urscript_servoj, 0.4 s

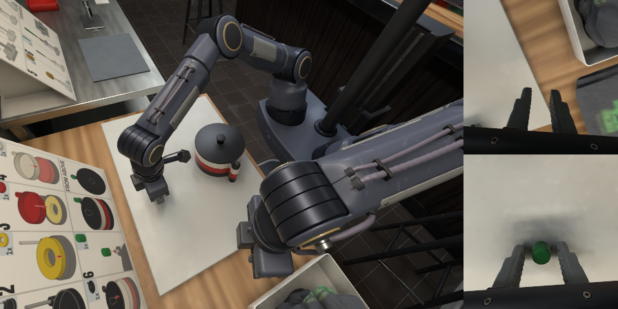R joints -12 68 14 51 -34 71 32, 620 -27 28, 0 0 -100, 0 100 0, 40. L joints -5 26 -1 80 -20 77 -18, 508 244 202, 0 0 -100, 46 89 0, 22. Torso joints 477. Base. Camera 641 274 631, -38 -44 -81, -86 49 13
servoj([-0.2110, 1.1822, 0.2382, 0.8985, -0.5865, 1.2473, 0.5515]) # right
rq_move(161) # right
servoj([-0.0886, 0.4494, -0.0159, 1.3983, -0.3503, 1.3354, -0.3088]) # left
rq_move(204) # left
set_torso([0.477])
set_base([0.000, 0.000, 0.0000])

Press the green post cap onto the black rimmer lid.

rq_move(254) # right
set_base([0.000, 0.000, -0.0001])
